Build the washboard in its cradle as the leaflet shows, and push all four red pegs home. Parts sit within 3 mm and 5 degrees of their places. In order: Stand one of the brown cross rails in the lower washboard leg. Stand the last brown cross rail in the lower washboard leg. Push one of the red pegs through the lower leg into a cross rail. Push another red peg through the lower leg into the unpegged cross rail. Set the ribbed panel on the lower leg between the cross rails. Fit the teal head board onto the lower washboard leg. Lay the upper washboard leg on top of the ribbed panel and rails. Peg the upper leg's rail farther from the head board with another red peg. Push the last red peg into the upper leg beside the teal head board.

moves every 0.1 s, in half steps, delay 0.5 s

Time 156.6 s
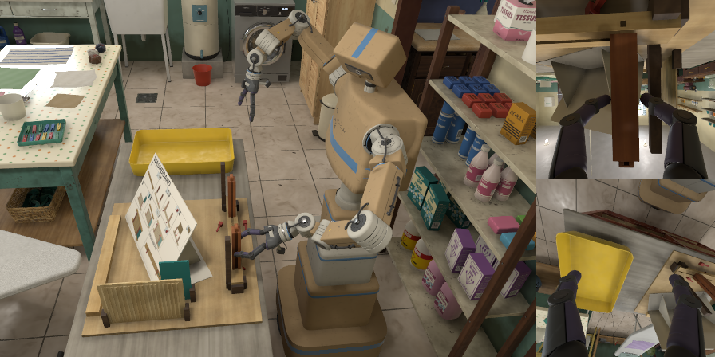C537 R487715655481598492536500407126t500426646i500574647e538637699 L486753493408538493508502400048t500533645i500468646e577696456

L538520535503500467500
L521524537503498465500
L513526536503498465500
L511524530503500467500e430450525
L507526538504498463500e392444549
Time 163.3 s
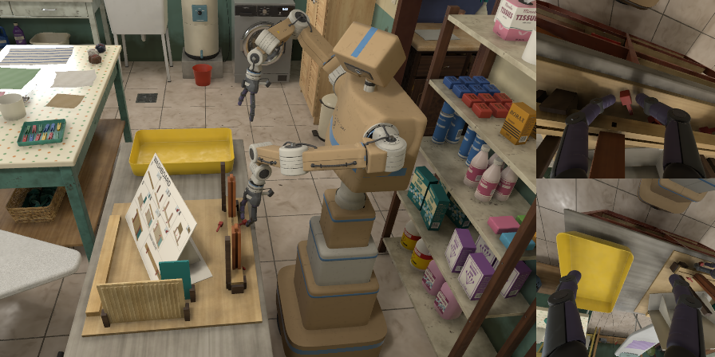C537 R487715656481598492536499407126t500426646i500574647e538637699 L491783557478597489544500410029t500523646i500478647e530688525

Lt500495500i500506500
Lt500495500i500506500
Lt500495500i500506499
Lt500495500i500507499
Lt500499500i500503499
Lt500488494i500520491
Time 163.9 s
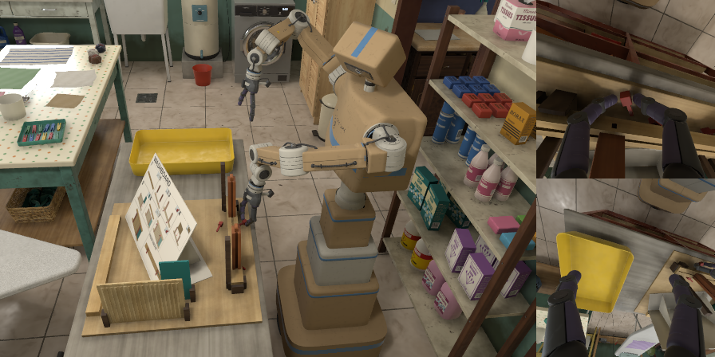C537 R487715656481598492536499407126t500426646i500574647e538637699 L491783557478597489544500410020t500517646i500481647e530688525

Lt500477487i500536479
Lt500470481i500544470
Lt500476486i500537477
Lt500482491i500529485
Lt500488494i500521490
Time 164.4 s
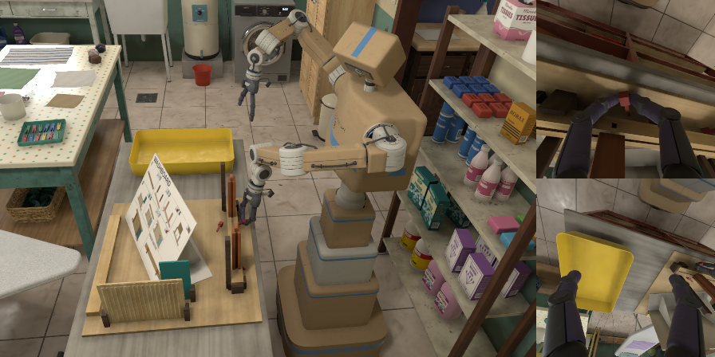C537 R487715656481598492536499407126t500426646i500574647e538637699 L491783557478597489544500410012t500513646i500484647e530688525

hold
L504498499
L517496505
L530492513
L534478513
L530462508502500499500
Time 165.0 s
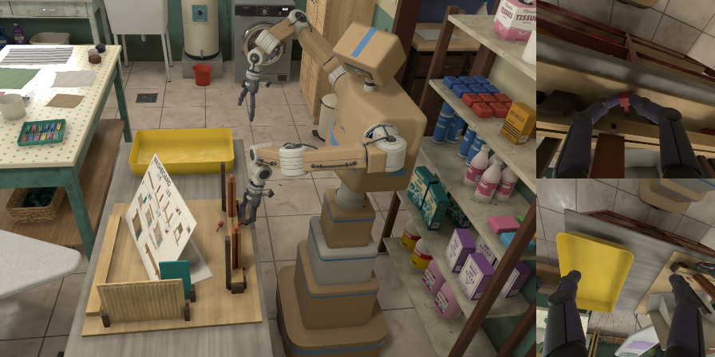C537 R487715656481598492536499407126t500426646i500574647e538637699 L491783557478597489544500410009t500512645i500486646e530688525

L530454483504504501500t500485493i500523489
L528458452506510500500t500482491i500528486
L525478419508516499500t500479489i500532483e509474387
L524496394510520499500t500476487i500536479e524486369
L523508386508518497500t500473484i500539475e536496373
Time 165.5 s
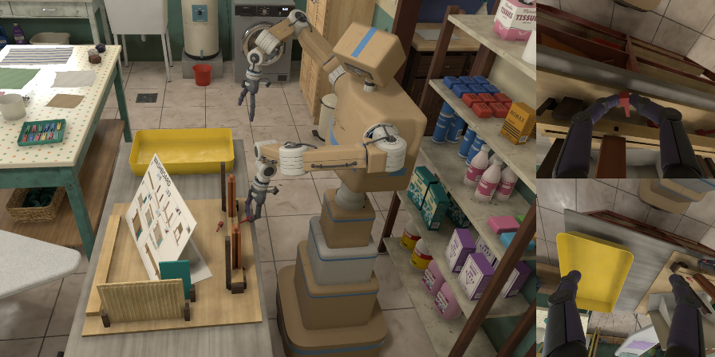C537 R487715656481598492536499407126t500426646i500574647e538637699 L496779560478597489544500410009t500512645i500486646e529686524

L522510386503514497500t500471482i500542472e543496387
L517510386501514496500t500476486i500536478
L513506387496514495500t500482491i500528485
L508504389495518498500t500486493i500523489
L500500392496520501500t500487494i500521491
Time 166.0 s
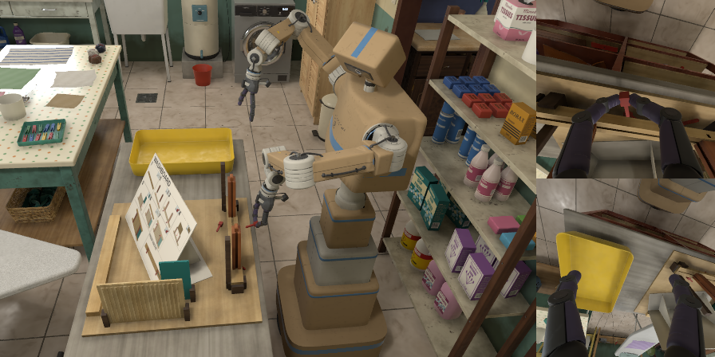C537 R487715655481598492536499407126t500426646i500574647e538637699 L503775539477597499531507405008t500511645i500486646e534681495

L496496399497522503500t500485493i500523489
L494492417496522506500t500482491i500527486
L493492437496520506500t500485493i500523489e532490470
L496494457498514505500t500482491i500527486e519488483
L498494477499508503500t500486494i500521491e510498492
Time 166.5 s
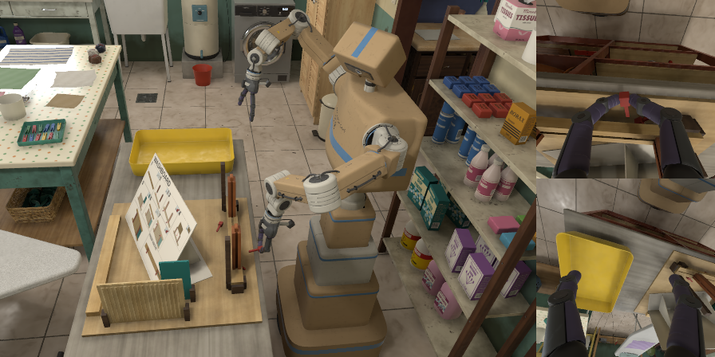C537 R487715656481598492536499407126t500426646i500574647e538637699 L506777509479598501517504402009t500512645i500486646e549679472

Le503500497
hold
hold
hold
hold
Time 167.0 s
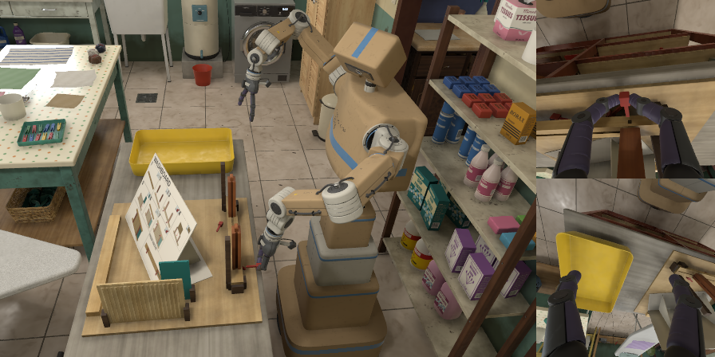C537 R487715655481598492536500407126t500426646i500574647e538637699 L504776494476597502502503400009t500512645i500486646e557678464

L501498502
L501496504
L501496504
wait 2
L494496500
L485494501498498501500
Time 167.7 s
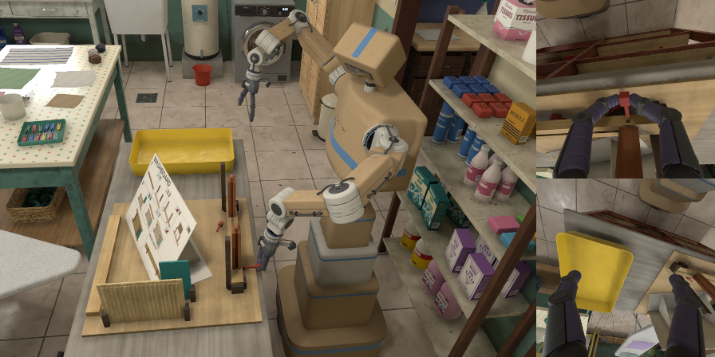C537 R487715655481598492536500407126t500426646i500574647e538637699 L504776494476597502501503400009t500512645i500486646e557678464

L483496500
L487496500
L487496500
L487496498
L485498499
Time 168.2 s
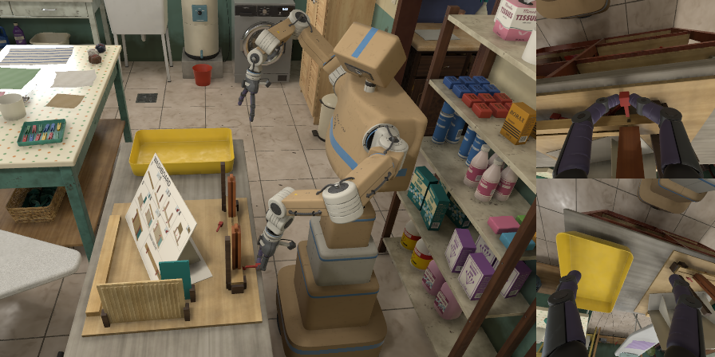C537 R487715655481598492536500407126t500426646i500574647e538637699 L503776494476597502502502400009t500512645i500486646e556677465

L483498500
L480496498
L480496498
L480498498
L483498500
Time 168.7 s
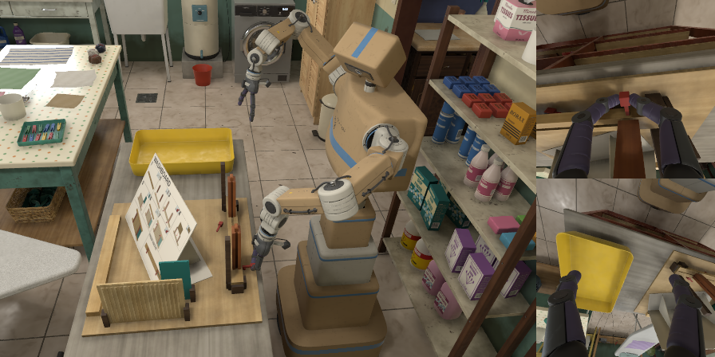C537 R487715655481598492536500407126t500426646i500574647e538637699 L498776494476597501502502400009t500512645i500486646e554678467

hold
L498496501
Lt500483492i500525488
Lt500480490i500530484
Lt500477487i500534480
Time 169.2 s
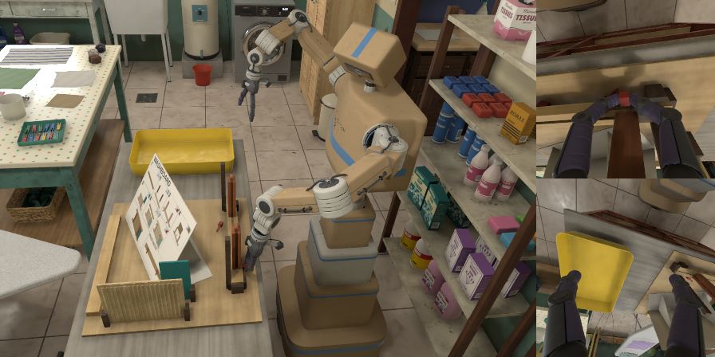C537 R487715655481598492536500407126t500426646i500574647e538637699 L493776493476597501502502400009t500512645i500486646e550678470

Lt500475485i500537477
Lt500480489i500531483
Lt500493497i500511496
Lt500502500i500499500
Lt500503500i500497500
L500496500500500500500t500505500i500495500
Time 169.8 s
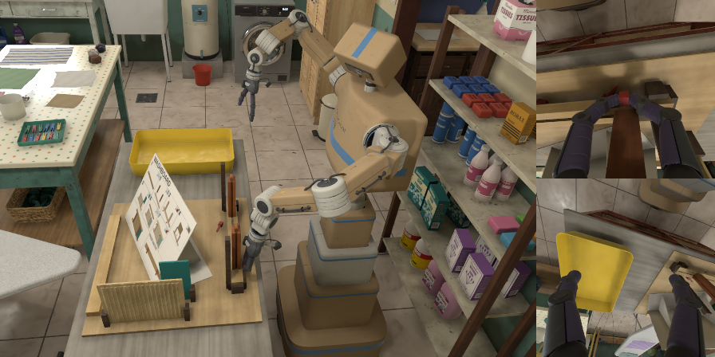C537 R487715655481598492536500407126t500426646i500574647e538637699 L492776493476597501502502400008t500511645i500486646e550678471

Lt500507501i500494500
Lt500508501i500496500
Lt500508501i500499500
L504496501t500507501
L522488503
L540476505t500505501i500498500
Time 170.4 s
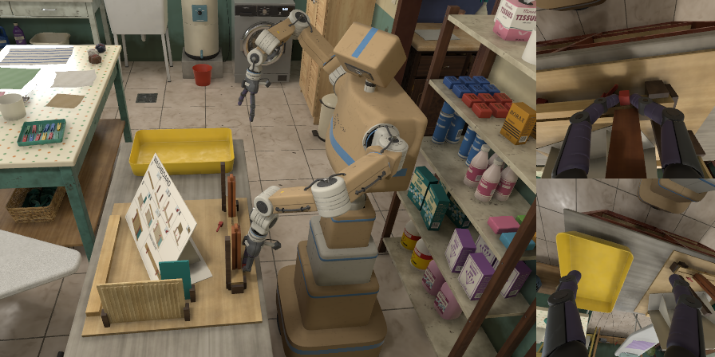C537 R487715655481598492536500407126t500426646i500574647e538637699 L492776493476597501502502400016t500515645i500482646e550678471

L544454512t500501500
L540434518502502499500t500498500
L538416525e516454490
L540404528502500499500e518446491
L540398528502498499500e518446496
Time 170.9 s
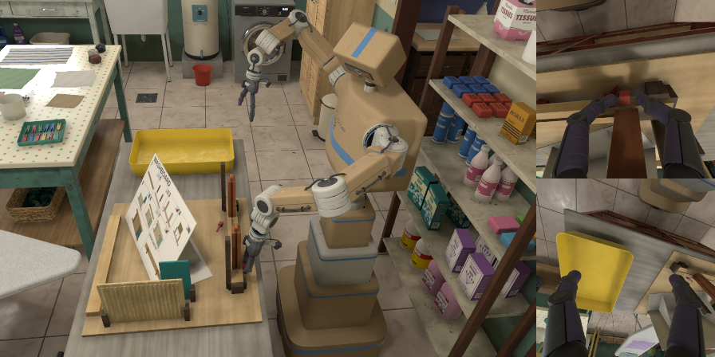C537 R487715655481598492536500407126t500426646i500574647e538637699 L495774494476597501502502400028t500525646i500480647e553677468

L543396525e521448495
L545398525e521444499
L544400523499500498500e520432508
L538414518e520428514
L532426514497500497500e520436514
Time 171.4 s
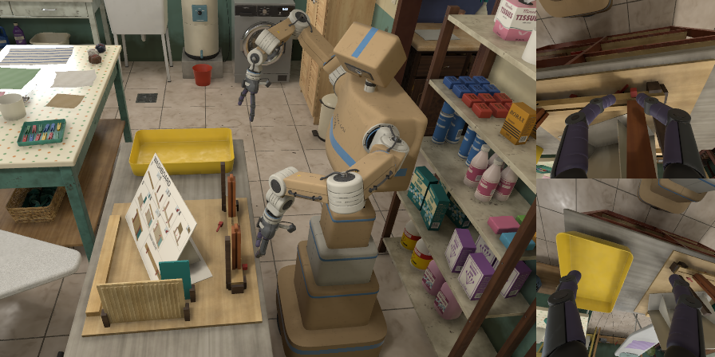C537 R487715655481598492536500407126t500426646i500574647e538637699 L505755499475597502502503400029t500523646i500478647e560665464

L527442512e517450513
L520456508e515460512
L512476504e507476508
hold
L503496501
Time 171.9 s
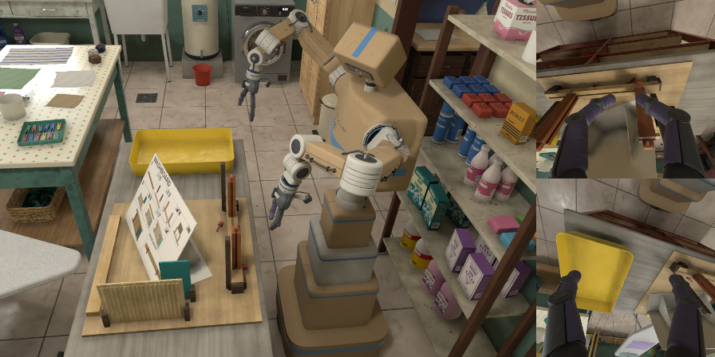C537 R487715655481598492536500407126t500426646i500574647e538637699 L515730505474597502502503400029t500523646i500478647e567649465

hold
B501500499
B505503492
B514509478
B524514464
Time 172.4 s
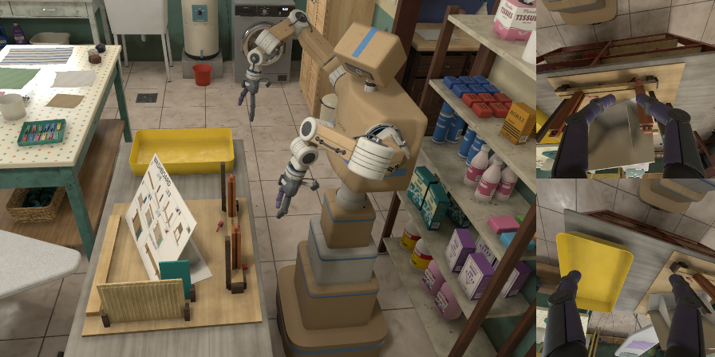C537 R487715655481598492536500407126t500426646i500574647e538637699 L518723506475597501502502400029t500523646i500478647e569643466

B532518453
B536521447
B536521446
B534519449
B527515460
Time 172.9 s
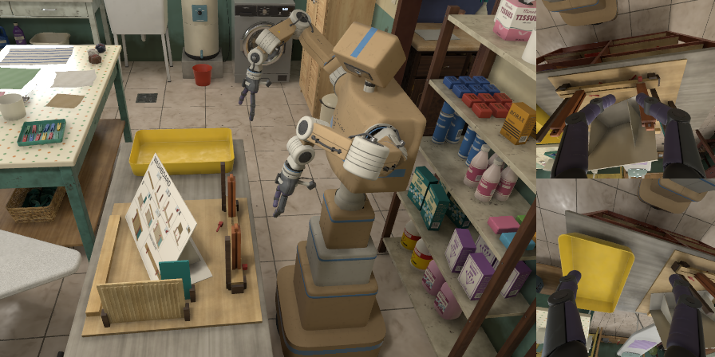C537 R487715658481598493532499405126t500426646i500574647e539637698 L511722508475597502498502400029t500523646i500478647e556643464

B518510474
B508505489
hold
hold
hold
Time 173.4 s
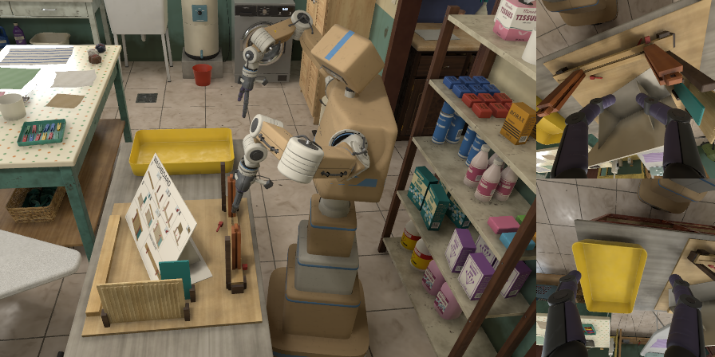C537 R482715666480598497514500401126t500426646i500574647e543637697 L478723513477597507480502402029t500523646i500478647e517643463

hold
L491520510500496494500
L486544522500490487500
L480566533500486481500
L475576536499484479500
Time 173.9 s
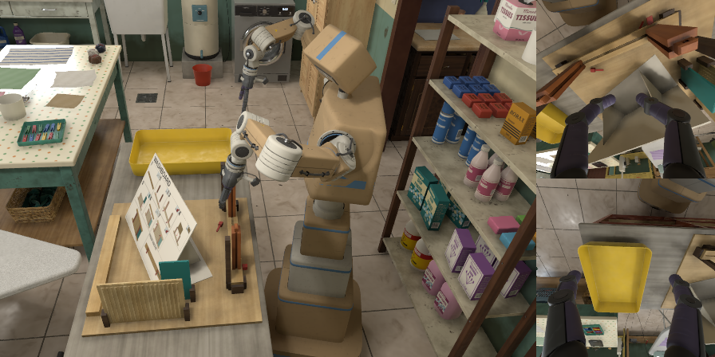C537 R483715668480598497511500401126t500426646i500574647e543637696 L474723515477597507476502403029t500523646i500478647e513643463

L472588542498484477500
L473594543498482477500
L473596543498482477500e446560587
L473596543498482477500e453566595
L473584537497484480500e465566593
